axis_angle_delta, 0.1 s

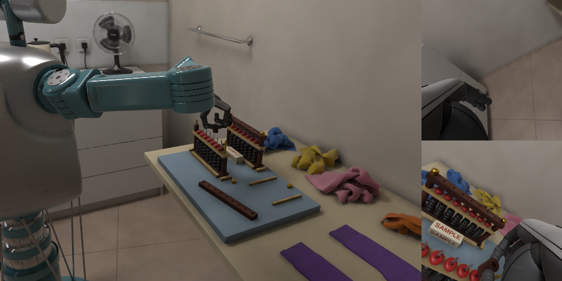R 483 -379 983, 0 0 -100, 78 -63 0, 4, tips 18 33 106, 18 60 108, 6 44 63. L 318 345 825, -14 -1 -99, -99 0 14, 96, tips 15 12 123, 21 -106 124, 4 -106 125. Base. Camera -330 -959 1385, 74 54 -40, 61 -79 4

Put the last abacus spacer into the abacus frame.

right position: -0.2 -2.7 0.3; rotation: 0.00 -0.03 1.00 8.8; gripper: 0.0; thumb: 0.0 0.4 -0.3; index: 0.1 -0.6 -0.3; middle: 0.0 0.0 0.0
left position: 0.0 0.0 0.0
